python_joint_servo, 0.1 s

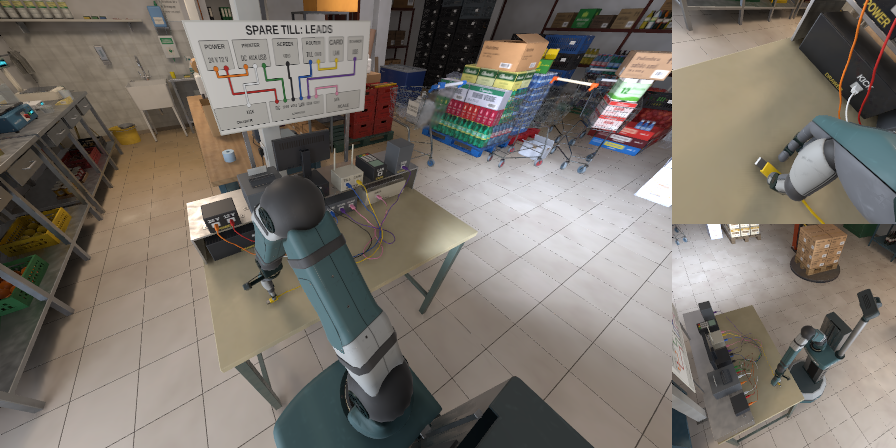R joints -8 33 119 10 6, 504 80 21, -35 2 -94, 94 4 -35, 10, tips 15 30 123, 15 67 125, 7 44 65. Torso joints 657. Base. Head -34 42. Camera 10 127 766, 62 -41 -67, -55 -83 0
arm.servo_j([-0.137, 0.583, 2.082, 0.182, 0.113])
arm.gripper.move(0.010)
arm.move_thumb(0.015, 0.030, 0.123)
arm.move_index(0.015, 0.067, 0.125)
arm.move_middle(0.007, 0.044, 0.065)
torso.move(0.657)
base.move(0.000, 0.000, 0.000)
head.move(-0.585, 0.734)

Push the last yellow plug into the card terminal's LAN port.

arm.servo_j([-0.136, 0.590, 2.074, 0.185, 0.111])
arm.gripper.move(0.009)
arm.move_thumb(0.015, 0.029, 0.124)
arm.move_index(0.015, 0.065, 0.125)
arm.move_middle(0.007, 0.044, 0.067)
